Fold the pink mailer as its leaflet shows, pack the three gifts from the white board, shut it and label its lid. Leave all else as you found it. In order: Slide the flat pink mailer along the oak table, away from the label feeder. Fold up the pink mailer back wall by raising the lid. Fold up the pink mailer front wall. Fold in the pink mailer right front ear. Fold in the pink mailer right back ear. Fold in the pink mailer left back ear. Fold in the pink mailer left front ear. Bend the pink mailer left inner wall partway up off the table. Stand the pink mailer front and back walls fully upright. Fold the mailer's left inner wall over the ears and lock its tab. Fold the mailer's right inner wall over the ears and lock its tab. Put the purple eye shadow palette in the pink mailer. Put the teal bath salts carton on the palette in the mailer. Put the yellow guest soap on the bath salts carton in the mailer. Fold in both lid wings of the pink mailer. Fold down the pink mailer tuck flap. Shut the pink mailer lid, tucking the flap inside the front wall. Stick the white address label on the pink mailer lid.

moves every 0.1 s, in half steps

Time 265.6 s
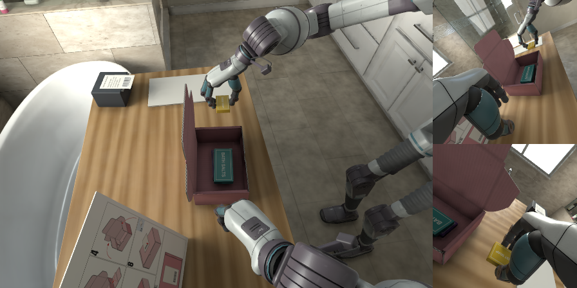C554 R502663408500600500400500493041t521524653i529586655m505586654e597643496 L510647291491599512560514422042t521473653i530411654m506411655e629617219

R514442425500502500500
R507466410
R502488398500502498500e444514419
R498496400
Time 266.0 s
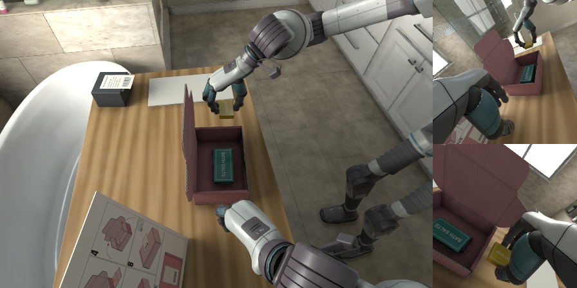C554 R504655391500600500400500494041t521524653i529586655m506585654e587645483 L510647291491599512560514422042t521473653i530411654m506411655e629617219

R496500400500502500500
R496500400500502500500
R496500398500502500500
R496504398
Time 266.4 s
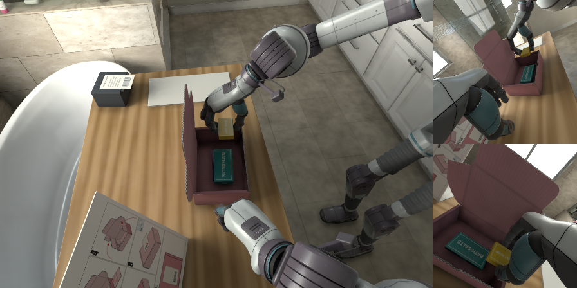C554 R503655371500600500400500496041t521524653i529586655m506585654e579647465 L510647291491599511560514422042t521473653i530411654m506411655e629617219

R495518404e472506422
R493534415e484510435
R491564445e504518462
R489582475e521528487
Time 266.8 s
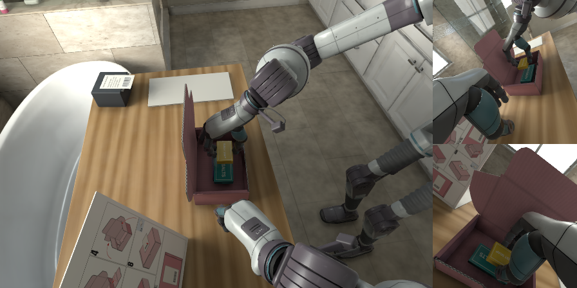C554 R502661354501600501400501496041t521524653i529586655m506585654e575649452 L510647291491599512560514422042t521473653i530411654m506411655e629617219

R492574498e524524505
R498552502t501511498i500493499m500497499
R500524504t500504500i500498500m500499500
Rt500499500i500501500m500501500
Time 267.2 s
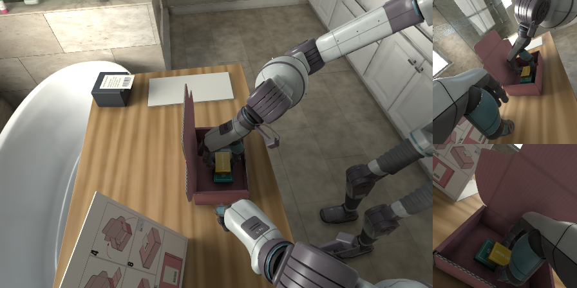C554 R501672354500600500400500496042t521524653i529586655m505586654e578653452 L510647291491599512560515422042t521473653i530411654m506411655e629617219

R500508502500502500500
R500508502t500499500i500501500m500501500
Rt500499500i500501500m500501500
Rt500497500i500503500m500504500
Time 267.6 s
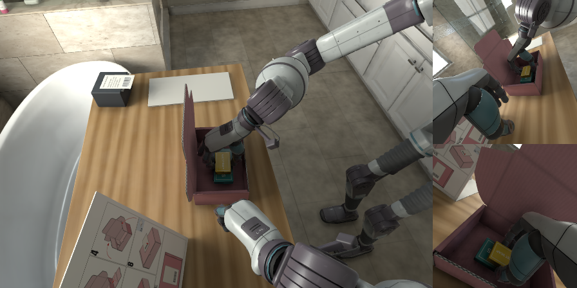C554 R501672354500600500400500497045t520522653i529588655m505587654e579653452 L510647291491599512560515422042t521473653i530411654m506411655e629617219

Rt501493500i500510500m500510500
Rt501492500i500511500m500511500
Ri500508500m500506500
Rt500499500i500501500
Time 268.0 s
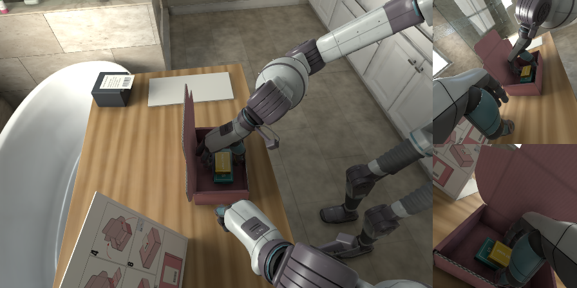C554 R501673354500600500400500497062t521515653i530598655m505597654e579653452 L510647291491599512560515422042t521473653i530411654m506411655e629617219

Rt500503500
Rt500505500
hold
hold
R500470500
